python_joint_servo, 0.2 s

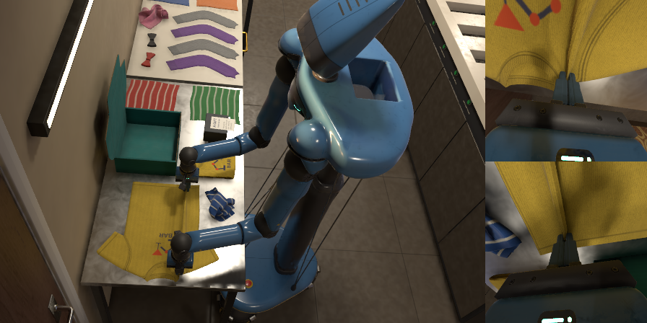R joints -24 4 93 0 -97 114, 430 -58 16, 0 0 -100, 100 0 0, 4. L joints 18 2 95 0 -97 72, 433 326 15, 1 0 -100, -100 0 -1, 5. Torso joints 733. Base. Camera 417 1044 1653, -11 -61 -79, -99 1 13
right.servo_j([-0.424, 0.074, 1.617, 0.000, -1.687, 1.995])
right.gripper.move(0.004)
left.servo_j([0.306, 0.034, 1.662, 0.003, -1.690, 1.263])
left.gripper.move(0.005)
torso.move(0.733)
base.move(0.000, 0.000, 0.000)

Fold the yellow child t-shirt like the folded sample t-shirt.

right.servo_j([-0.423, 0.075, 1.660, -0.016, -1.708, 1.992])
right.gripper.move(0.000)
left.servo_j([0.308, 0.036, 1.704, 0.008, -1.708, 1.261])
left.gripper.move(0.000)
